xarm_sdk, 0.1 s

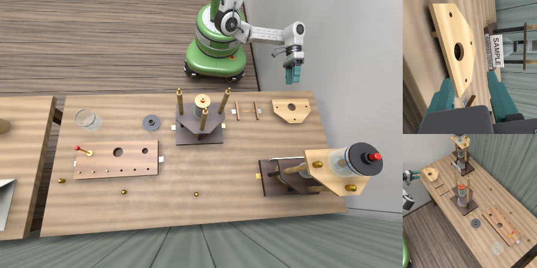R 685 317 818, 90 12 -42, 42 6 91, 48. Base. Camera 1239 -141 1541, -31 4 -95, -7 100 7
arm.set_servo_cartesian([685.1, 317.1, 818.3, 114.9, 0.1, 97.7])
arm.set_gripper_position(430)
base.move(0.0, 0.0, 0.0)

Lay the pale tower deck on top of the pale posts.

arm.set_servo_cartesian([688.2, 318.8, 805.5, 112.5, 0.1, 97.7])
